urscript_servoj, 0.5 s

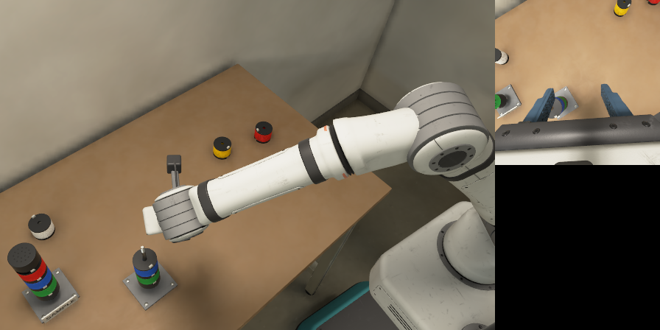R joints -64 41 81 -34 58 -79, 435 530 232, 45 -15 -88, -32 -95 0, 72. Torso joints 570. Camera 33 712 1009, 45 -39 -80, -56 -83 9
servoj([-1.1177, 0.7233, 1.4134, -0.5900, 1.0160, -1.3791])
rq_move(87)
set_torso([0.570])

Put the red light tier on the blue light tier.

servoj([-0.8991, 0.6417, 1.6183, -0.5973, 0.9156, -1.3187])
